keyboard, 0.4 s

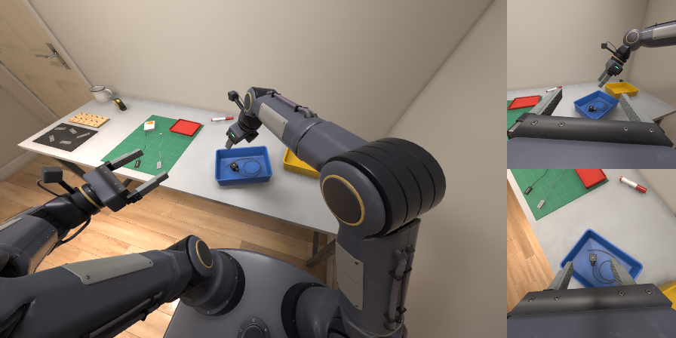R -62 421 466, -37 87 34, 68 0 74, 70. L -273 341 285, 63 7 78, 78 2 -63, 110. Camera 624, 0 78 62, 100 0 0

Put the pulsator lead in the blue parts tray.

esc
